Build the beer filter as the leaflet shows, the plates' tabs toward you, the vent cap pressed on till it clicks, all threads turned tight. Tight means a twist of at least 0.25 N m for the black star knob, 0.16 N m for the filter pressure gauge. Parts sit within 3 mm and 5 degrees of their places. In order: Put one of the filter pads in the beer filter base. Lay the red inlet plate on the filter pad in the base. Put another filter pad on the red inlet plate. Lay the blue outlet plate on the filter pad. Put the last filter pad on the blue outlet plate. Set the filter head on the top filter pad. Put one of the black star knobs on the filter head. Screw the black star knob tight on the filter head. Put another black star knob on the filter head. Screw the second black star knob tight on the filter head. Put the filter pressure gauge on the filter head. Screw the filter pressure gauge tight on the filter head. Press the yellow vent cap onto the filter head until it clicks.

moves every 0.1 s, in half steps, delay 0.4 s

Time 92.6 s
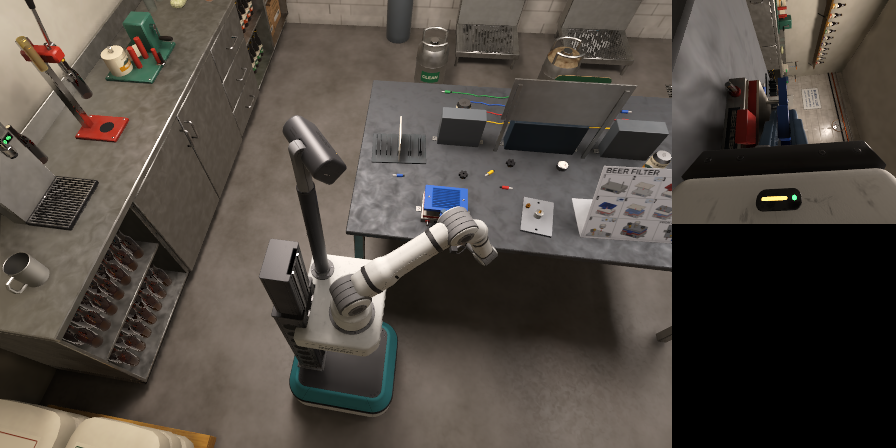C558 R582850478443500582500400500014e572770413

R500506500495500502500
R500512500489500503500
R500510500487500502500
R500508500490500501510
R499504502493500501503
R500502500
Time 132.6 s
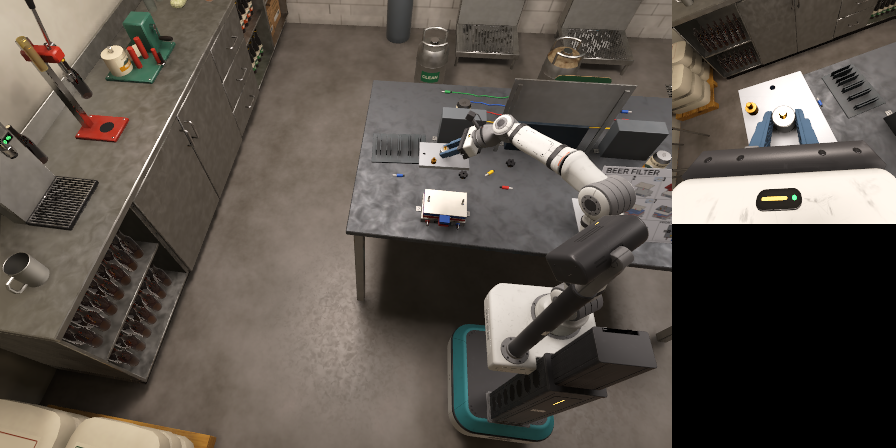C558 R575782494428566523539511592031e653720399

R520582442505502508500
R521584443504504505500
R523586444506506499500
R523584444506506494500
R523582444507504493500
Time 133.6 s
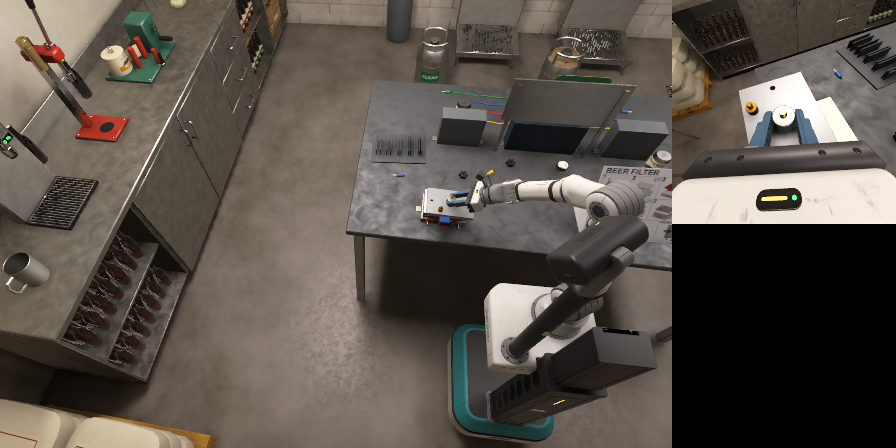C558 R585823469427560532542504590031e654718394

R503502495
hold
R501496498
hold
hold
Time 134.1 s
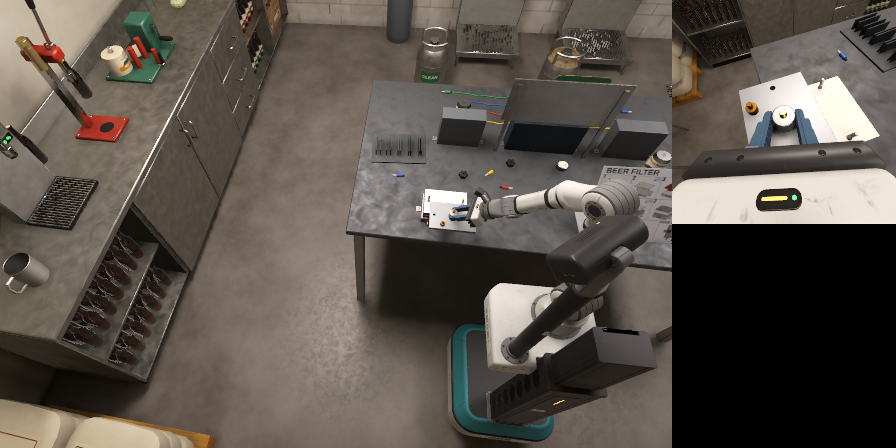C558 R587831463431564533543500590031e653719395

hold
hold
hold
R501494498
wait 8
R503496511
R504498528
R504502554
R503504575501500503500
R504506589
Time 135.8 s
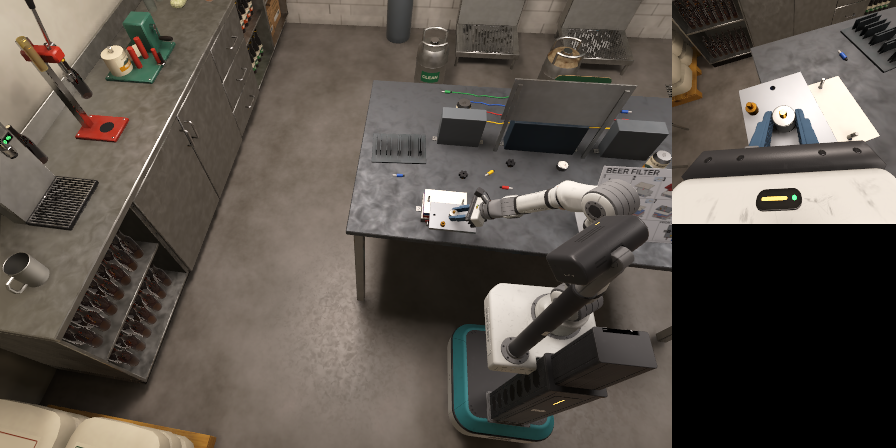C558 R587831463431564533543500590031e653719395

R504506592501502503500
R505506588
R506510579
R505524553
R503534525
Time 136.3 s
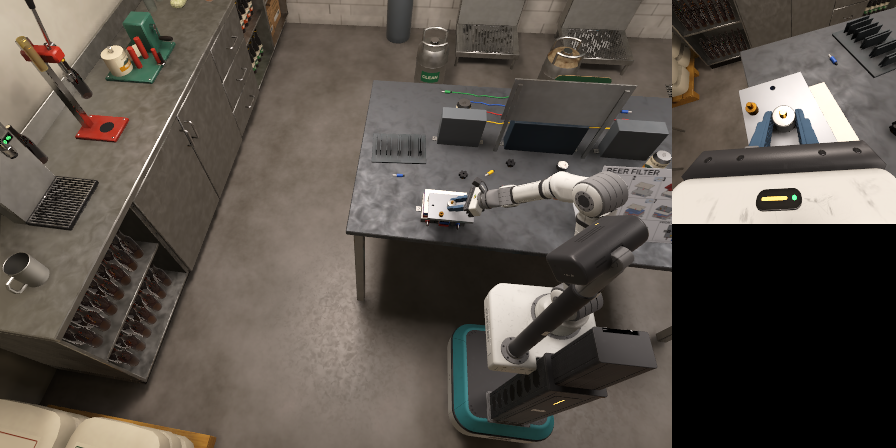C558 R587833480430564532542501591031e650724409

R501530503
R501518498
R502514497
R501512498
R502512497
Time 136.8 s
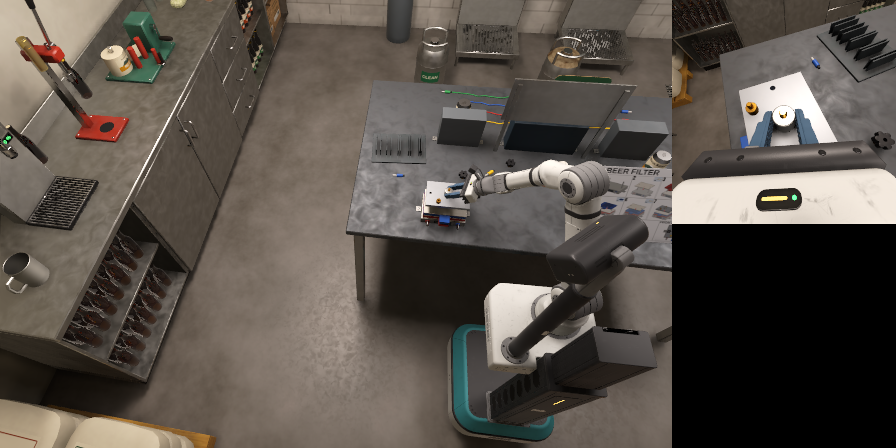C558 R588839494430563533543501590031e648730421

R502504497
R502500497
hold
hold
hold
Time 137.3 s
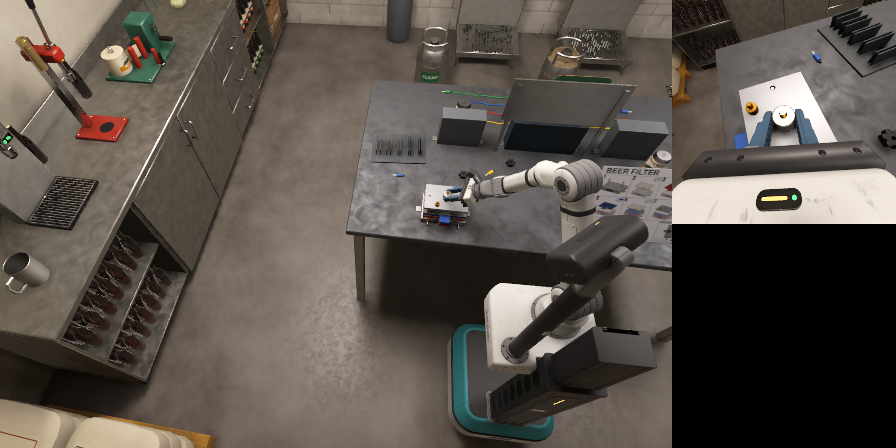C558 R588844494430563533543501590031e647732423

R503500499
R503506499
R503514499
R501516498
R502514497
R502506497
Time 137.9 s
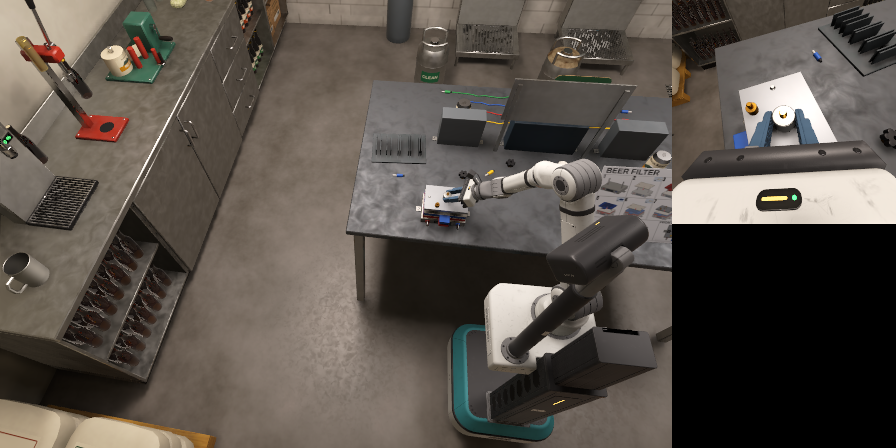C558 R588845494430563533543501590031e647733424

hold
hold
R501502498499500502520
hold
R501500498
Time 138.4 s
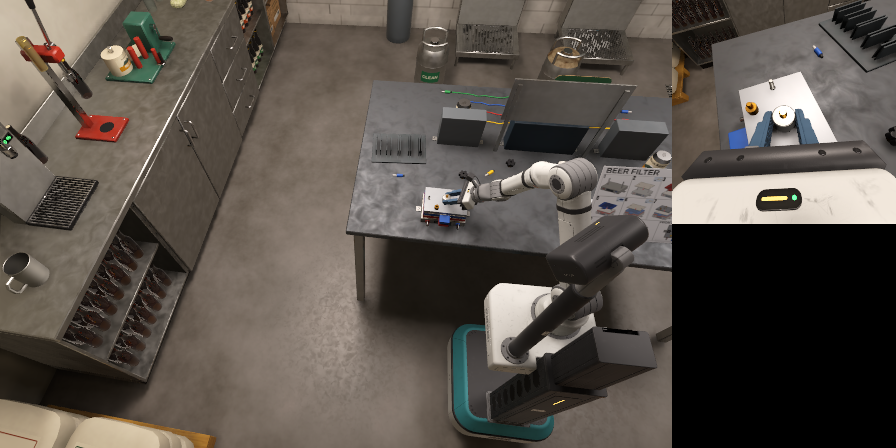C558 R588848494430563533543500590031e646734426

hold
hold
hold
hold
hold
R503486499
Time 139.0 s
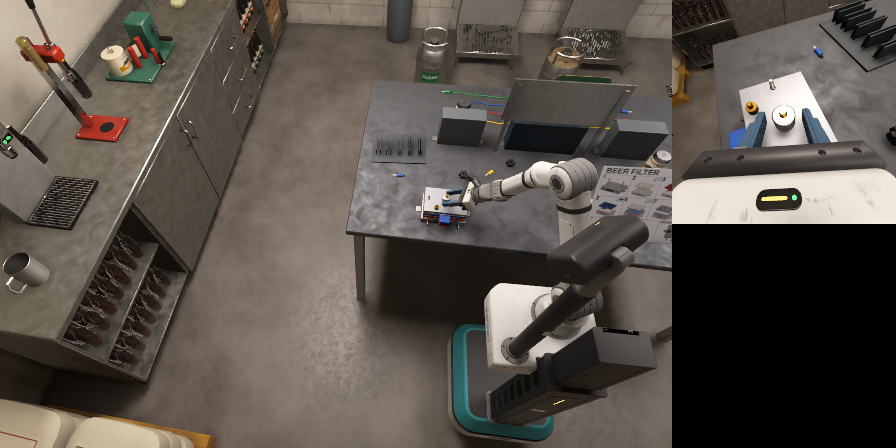C558 R588848494430563533543501590051e646734427

R507470497
R510444495
R517426492501498498509
R525416497505492496500
R532424506510484492500
R531454526518468485500
R527486545524452477500
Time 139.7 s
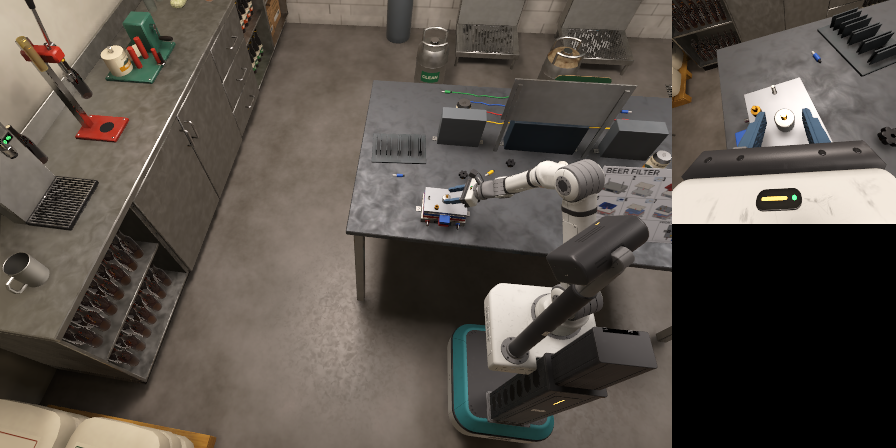C558 R590839493430563533543501590051e649729419

R528512557527442472500
R529522560527440467500
R529528556527438465500
R529532556523438463500
R531538557521440461500
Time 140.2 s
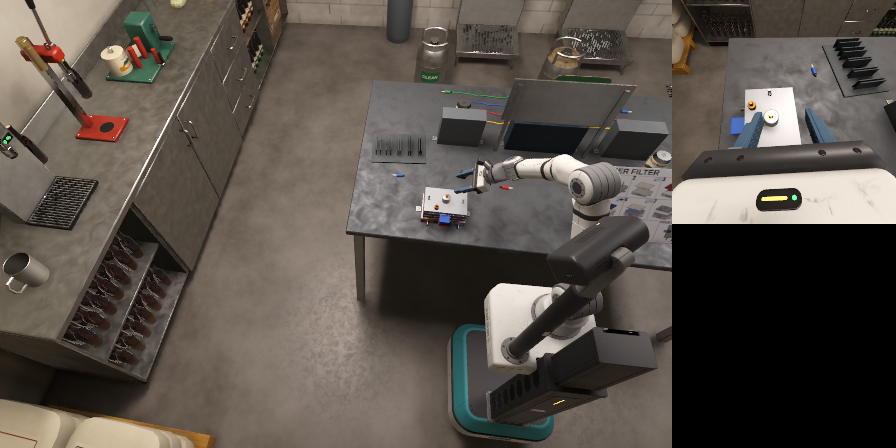C558 R597829500431569522512481597060e654728419

R532542555520442460500
R531544549518444459500
R531544549515448460500
R529544548512452461500
R528546546511456460500
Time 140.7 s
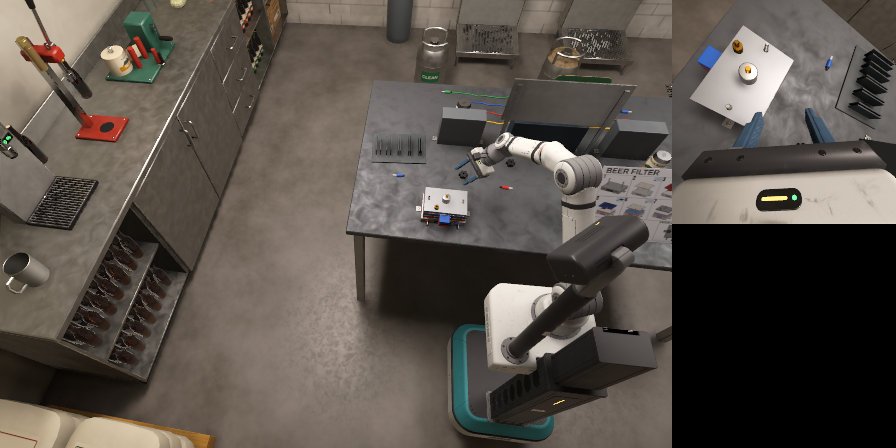C558 R605838514449586505454468583060e651739435

R526546542510458461500
R525544539507462462500
R522538533506470468500
R516532524503478476500
R510522514502486485500
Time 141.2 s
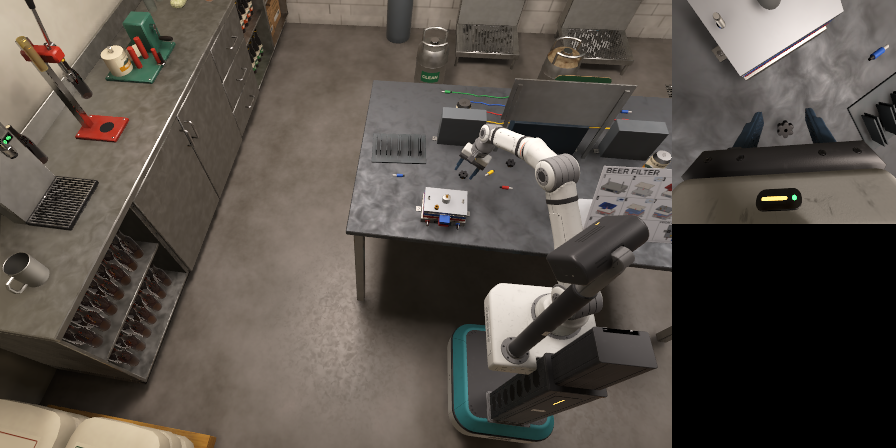C558 R612849526481598499416484552060e645752446

R505514508
R501506503502498497500
hold
hold
R501502503500504500500
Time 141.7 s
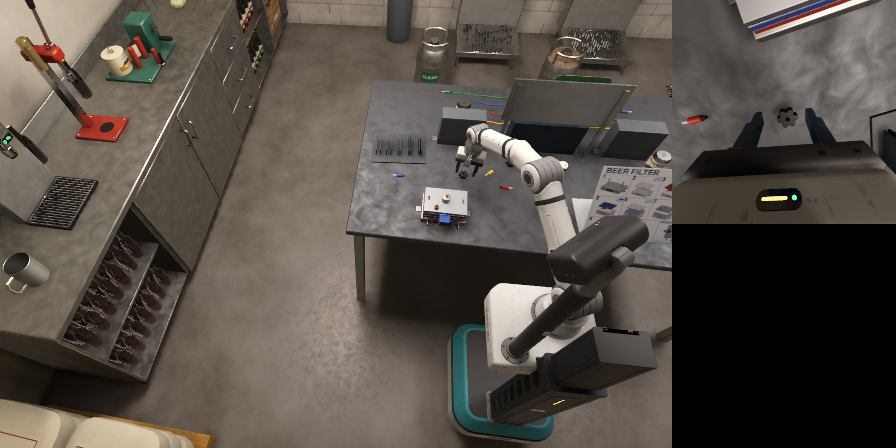C558 R616856532499600500407500536060e641760451

R501504506500512500500
R503510511500522500500
R504512517500532500500
R505516519499536502500
R505518519499538502500
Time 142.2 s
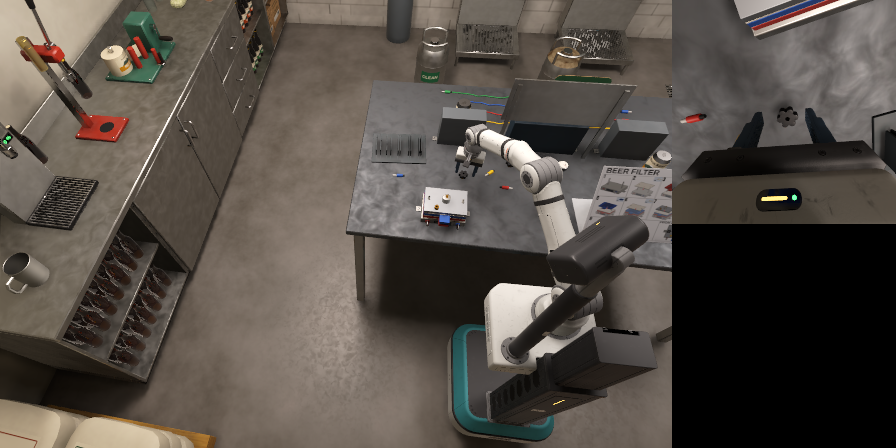C558 R616857533500600500408500539060e641761451

R504520517500534500500
R503522514500528500500
R502528508500516500500
R502530504500508500500
R500528500
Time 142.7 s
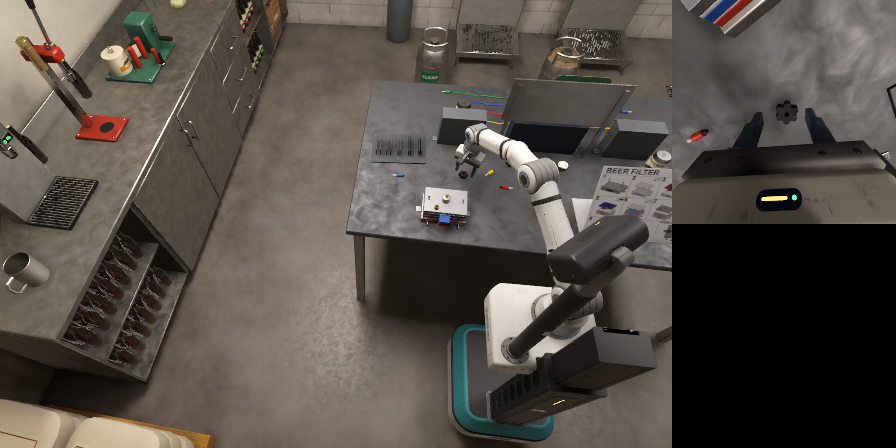C558 R617861537500600500423500564060e641767455

R500522500
R500516500
R500510500
hold
hold
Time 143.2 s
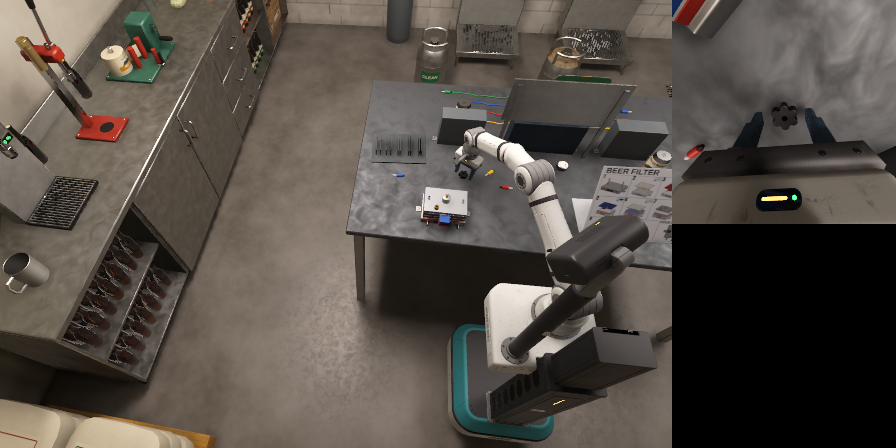C558 R617868538500600499428500570060e640771457

hold
R500498500502500501460
R500500500500500500460
R501500498500500500460
R500500500500500500460
R500498500500500500460
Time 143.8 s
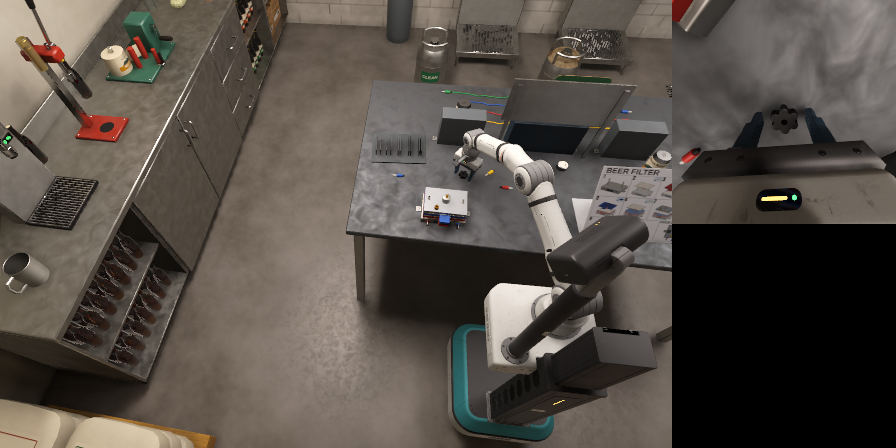C558 R617869538500600500428500570059e640772458

hold
hold
hold
R501488498
R500474500
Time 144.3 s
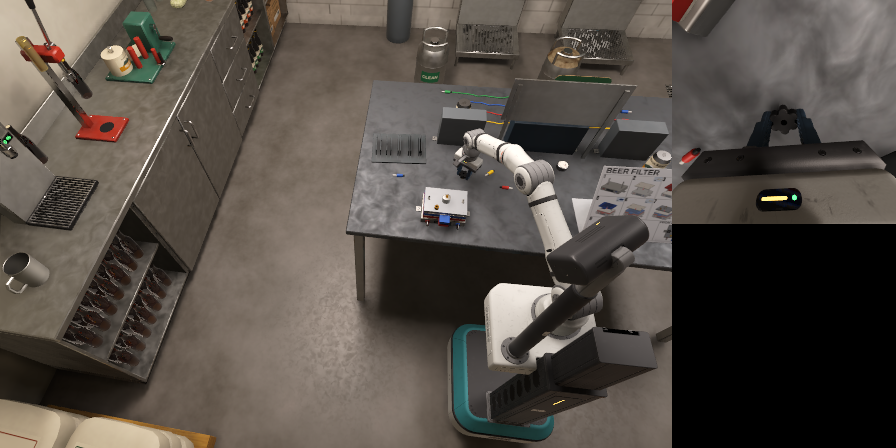C558 R617869538500600500428500570035e640772458

R500444500
R498420499500496500500
R490416494500476500500
R479434485500452500500
R467458477500428500500
R460474473500410500500
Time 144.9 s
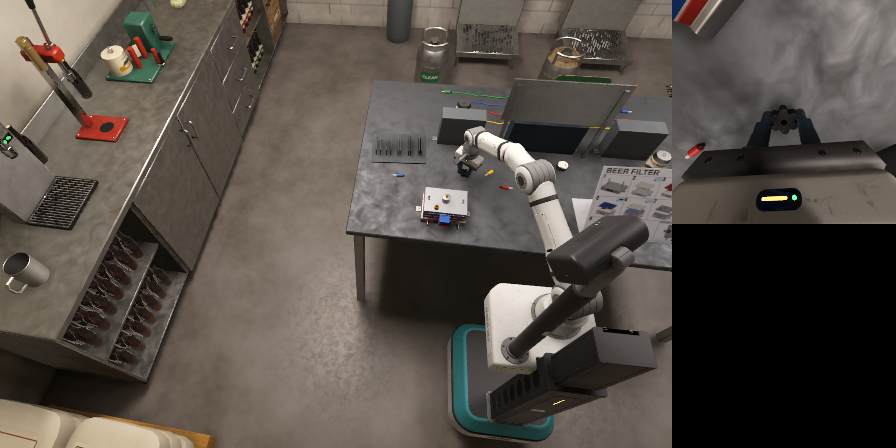C558 R617862538500600500428500570035e641767455

R457484471498400499500
R458486469498398499500
R457486467499398502500
R459484468499398502500
R459482468499398502500
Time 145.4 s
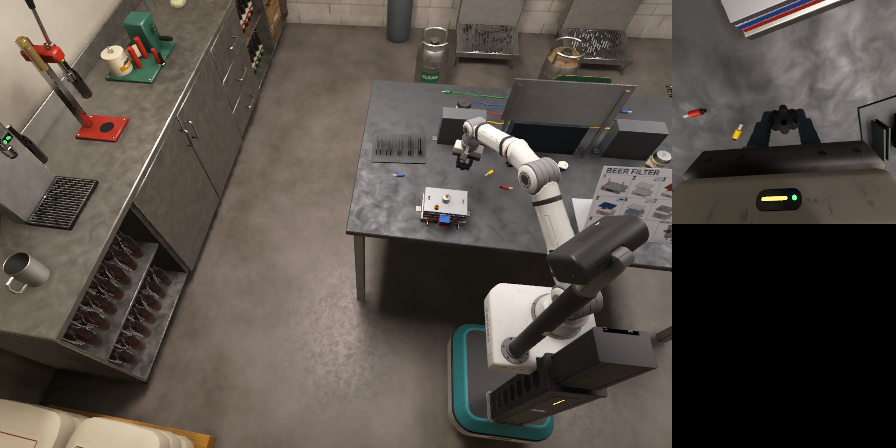C558 R611849534500600500402500522035e638761450

R459484468500398500500
R460484466500398500500
R461484464500398500500
R463484465499398502500
R463486465499398502500
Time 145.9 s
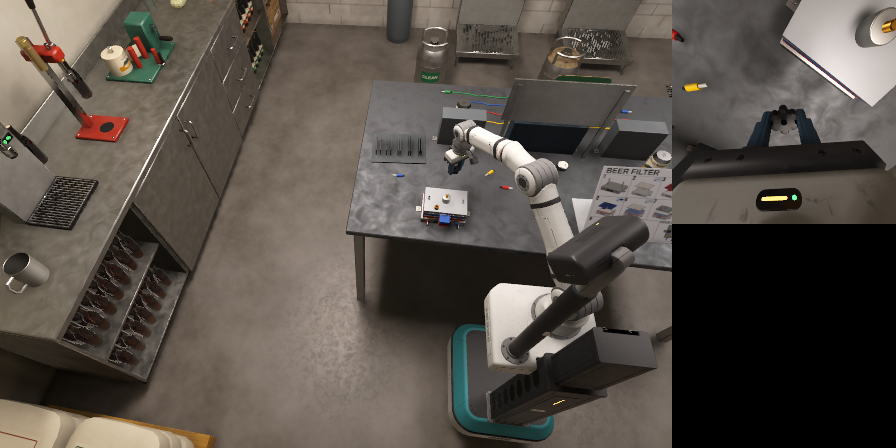C558 R600846526500600499422499438035e633756445

R463484465499398502500
R464486464500398500500
R466484463500398500500
R466484463500398500500
R466484463499398502500
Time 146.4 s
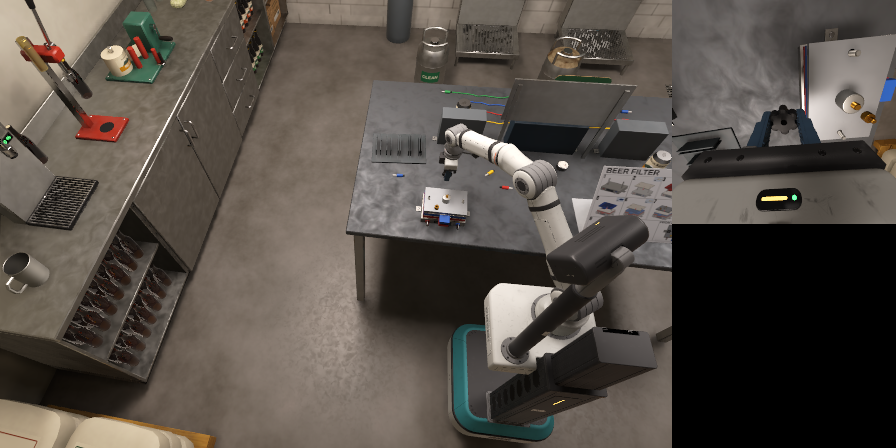C558 R590842517500600499499499400035e629752439

R466484463499398502500
R468484464499398502500
R469486462500398500500
R471486463500400500500
R473484464501406503500
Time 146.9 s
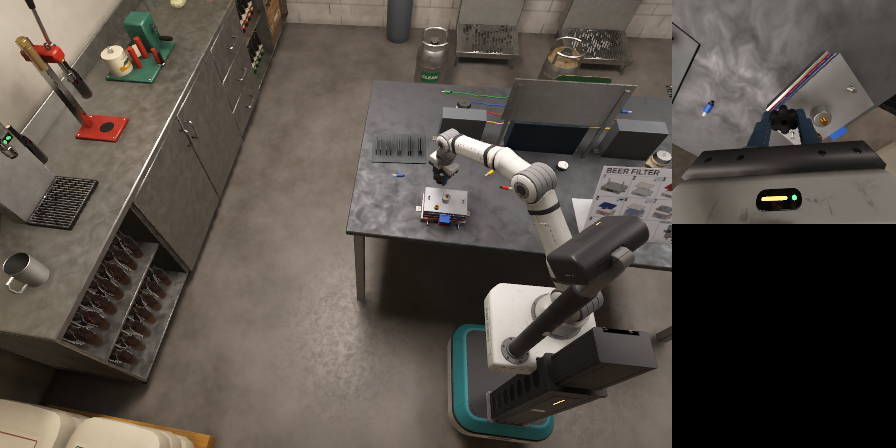C558 R582839508500600499577499436035e626748434

R478488470499422502500
R483490478499440502500
R490494486500462500500
R494496491500478500500
R498498496500490500500
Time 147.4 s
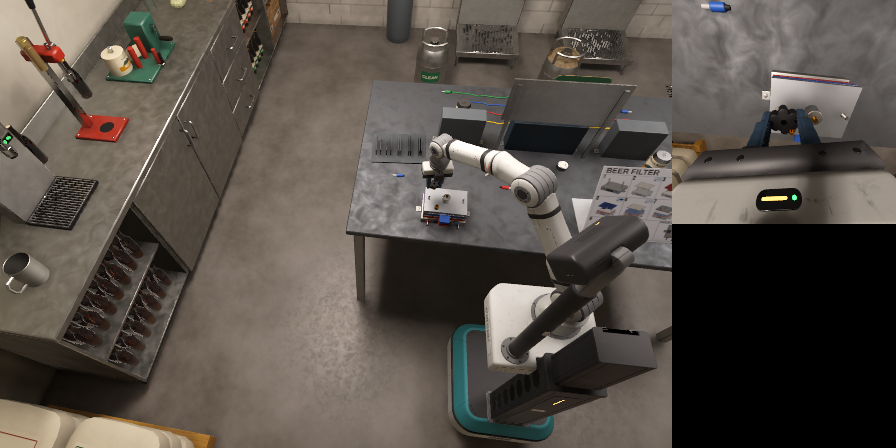C558 R574835499500600500599500516035e624744428

hold
hold
hold
hold
hold
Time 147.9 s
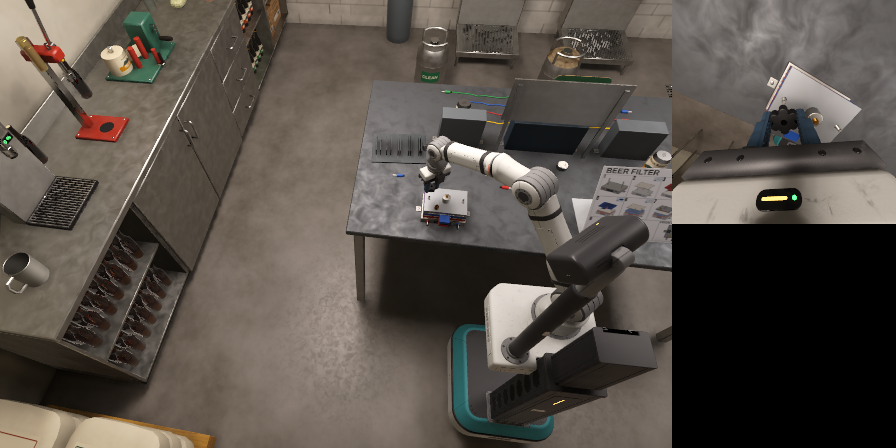C558 R572834496500600500591500540035e624743427

hold
hold
R500500500
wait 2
R501500498
hold
R500504500
R500512500
R500528500
R498544499
R497550501
R497540501
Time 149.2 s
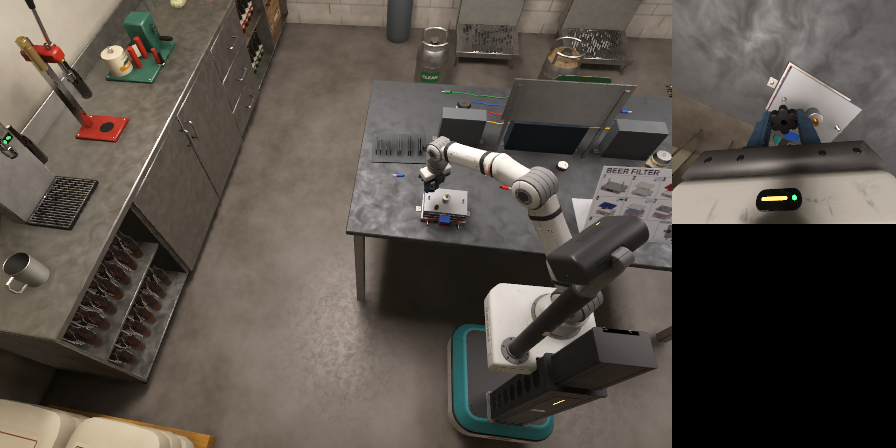C558 R572835496500600500592500540035e624744427

R500530500
R501520498
R501518498
R498514499
R500508500
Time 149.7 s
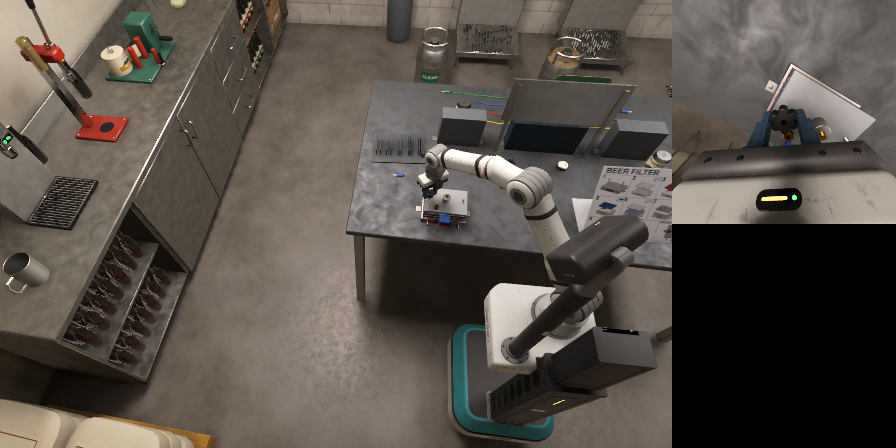C558 R572845496500600500592500540035e622747429

hold
hold
R501502498500544500504
R501502498500588500500
R501502498500614500500
R501502498500616500500
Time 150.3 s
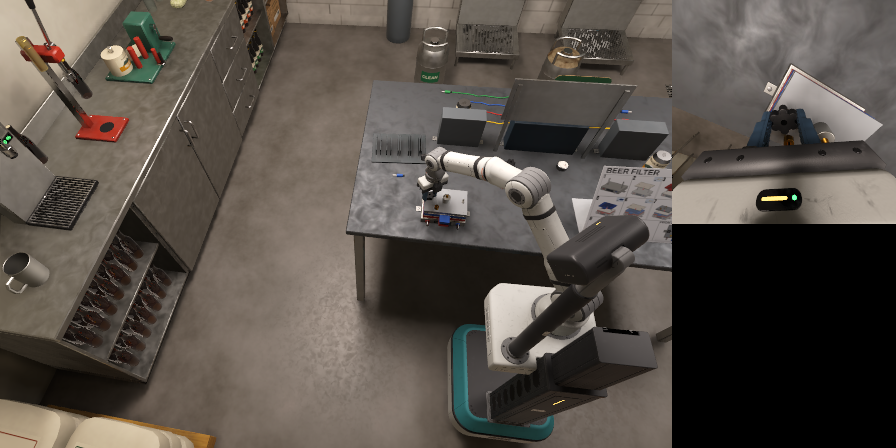C558 R572848496500600500592500540035e621748430

R501502498498616499500
R501502498498616499500
R501502498500616500500
R501502498498616499500
R501502498498616499500
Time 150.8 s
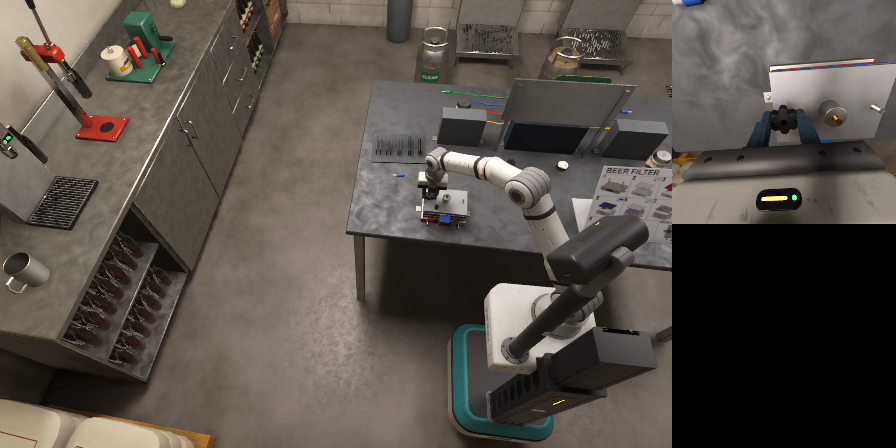C558 R572848496500600500594500465035e621748430

R501502498498616499500
R501502498498616499500
R501502498498616499500
R501502498498616499500
R501502498498614499500
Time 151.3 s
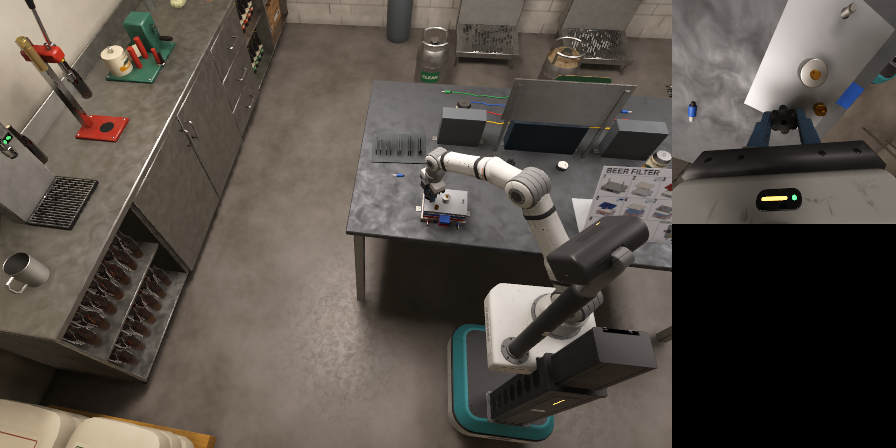C558 R572848496499600500521500402035e621748430

R501502498498614499500
R501502498498614499500
R501502498498616499500
R501502498498616499500
R501502498497616501500
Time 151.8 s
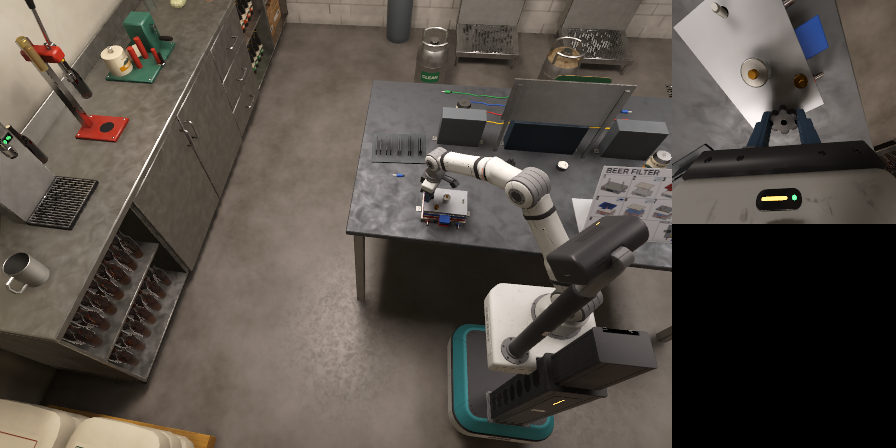C558 R572848496500600500429500429035e621748430

R501502498497614501500
R501502498498614499500
R501502498500614500500
R501502498500616500500
R501502498498616499500
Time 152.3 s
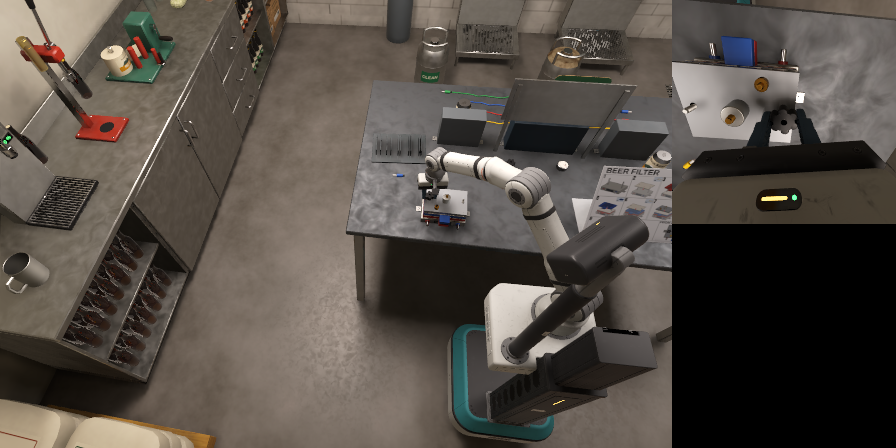C558 R572848497500600500402500521035e621748430

R501502498498616499500
R501502498500614500500
R501502498500614500500
R501502498498612499500
R501502498498598499500
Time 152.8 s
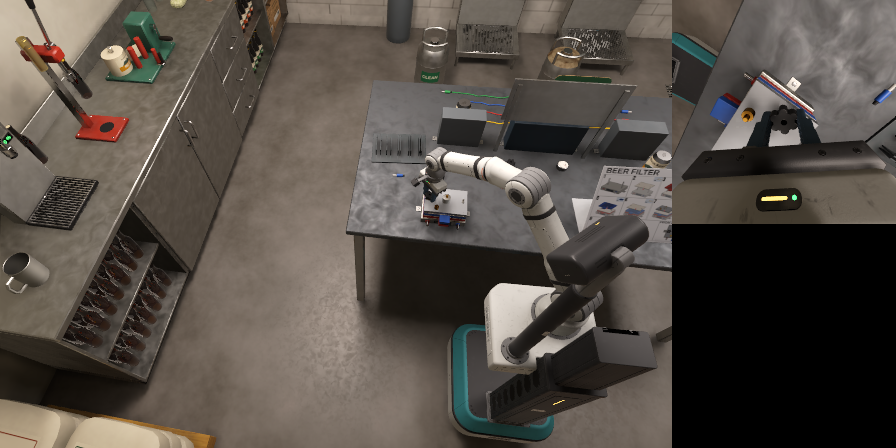C558 R572848496500600500465500594035e621748430

R501504498498578499512
R501502498500546500500
R501502498500522500500
R500502500
hold
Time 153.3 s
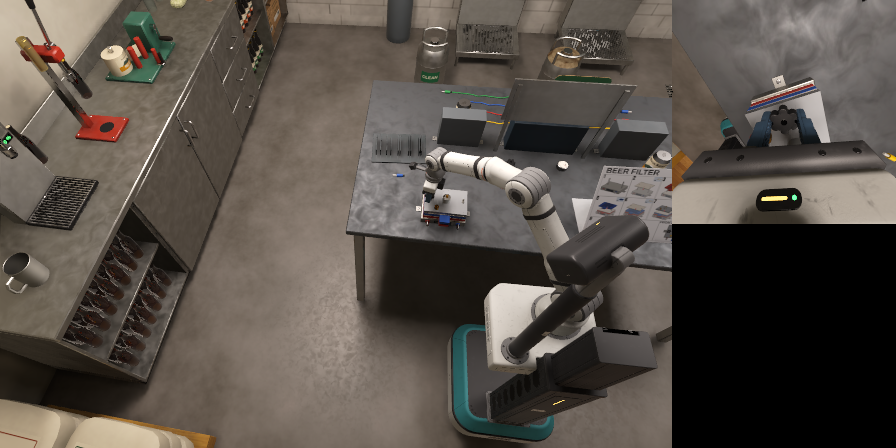C558 R572848496500600500553500585035e621748430

hold
hold
hold
hold
R500498500500454500500
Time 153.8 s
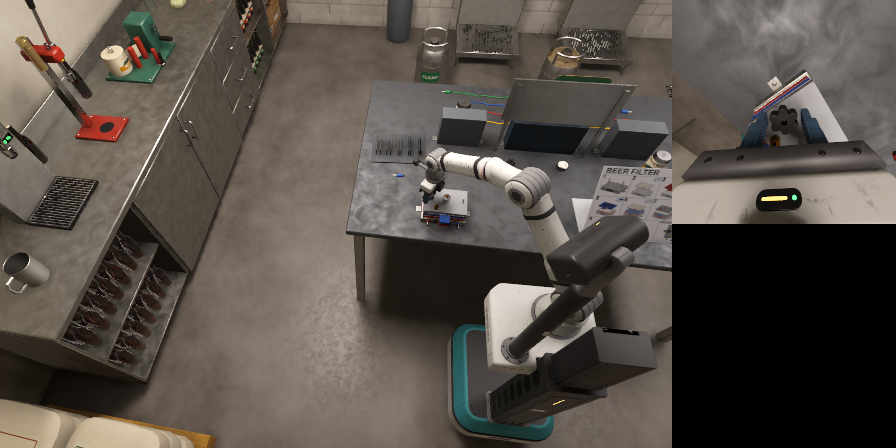C558 R572849496500600500566500576047e621748430

R500498500500410500500
R498500499500386500500
R498500499499384502500
R500500500499384502500
R502500501500384500500
R501500498500384500500
R499500497500382500500
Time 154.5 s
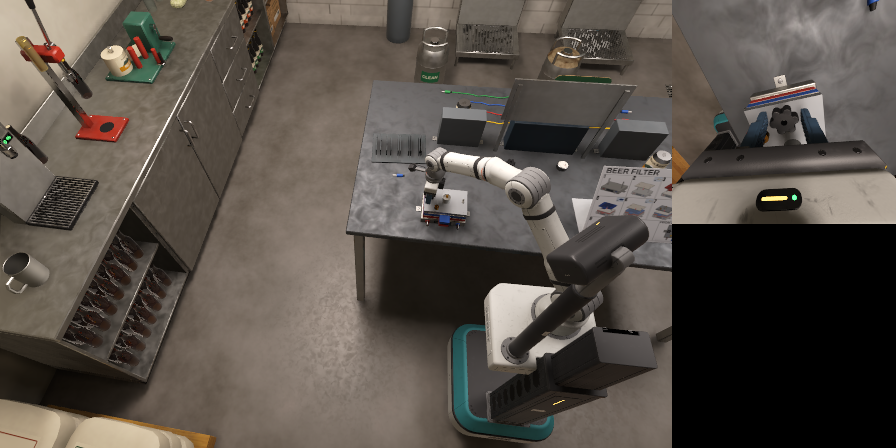C558 R572849496500600500512500599047e621748430

R500498500500384500500
R500498500500384500500
R500500500499384502500
R500500500499384502500
R502500501500384500500
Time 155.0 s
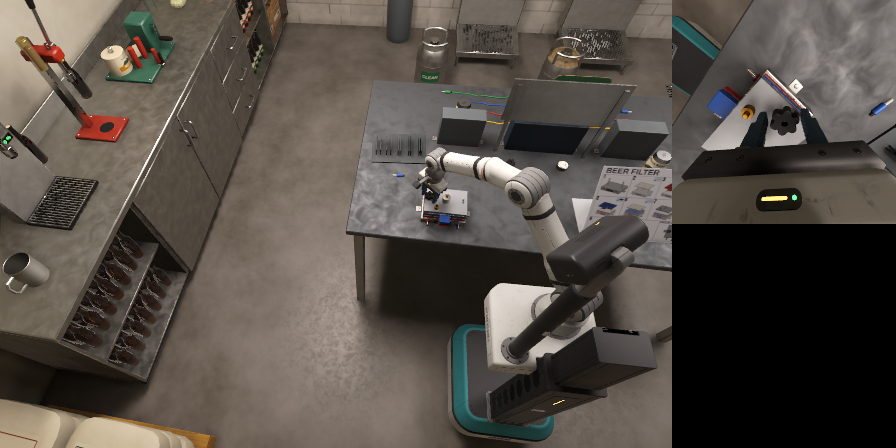C558 R572849496500600500422500563047e621748430

R500500500500382500500
R501500498500382500500
R500500500500384500500
R500498500502384501500
R500500500499384502500
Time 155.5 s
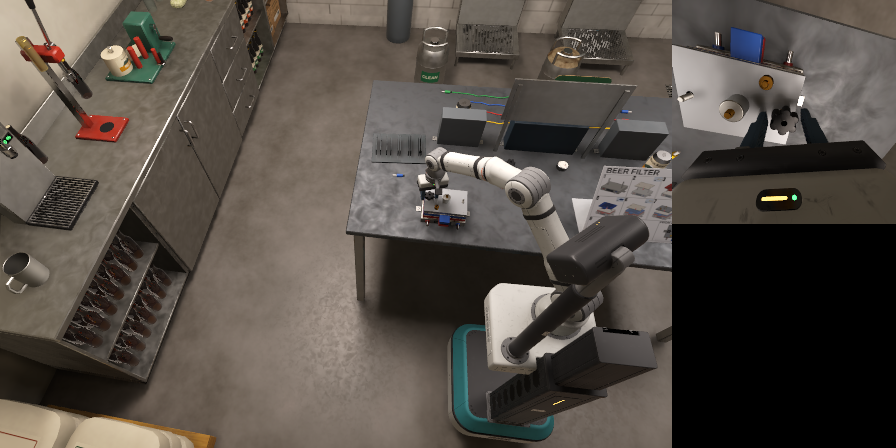C558 R572849496500600499405500468047e621748430

R500500500499384502500
R502500501500384500500
R500498500502384501500
R501498498502384501500
R500500500500384500500
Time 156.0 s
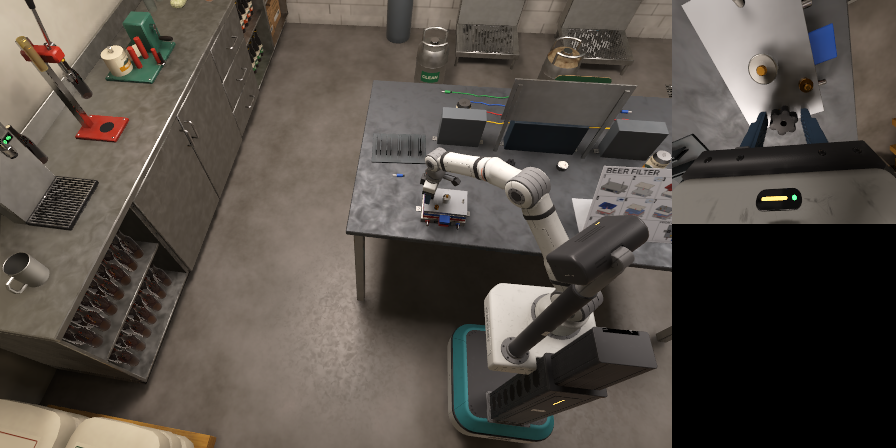C558 R572849496500600499477499403047e621748431

R500500500500384500500
R498500499500384500500
R500500500499390502500
R500500500500428500500
R500500500500470500500
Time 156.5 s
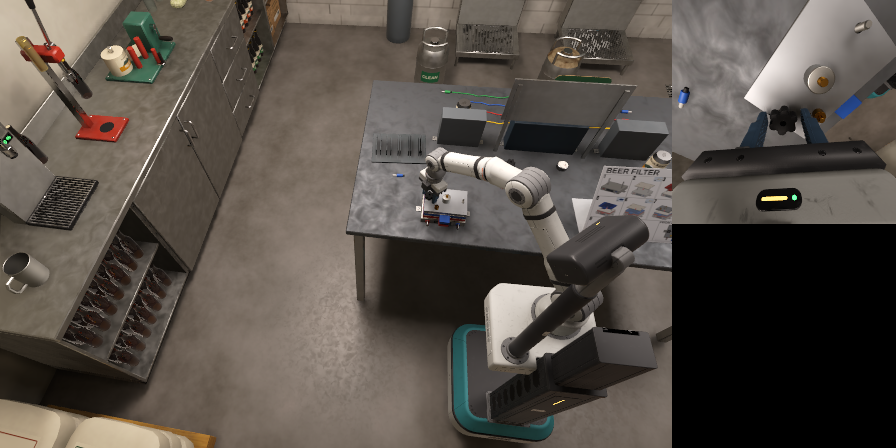C558 R572849496500600500570500429047e621748430

hold
R500498500500500500493
hold
hold
hold
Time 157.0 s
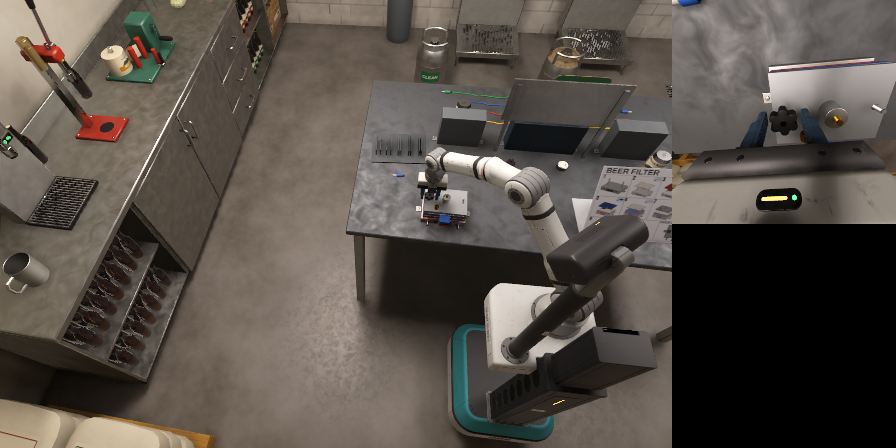C558 R572849496500600499599500484047e621748430

R501500498500500500493
hold
R501500498500500500493
hold
R501500498500508500500
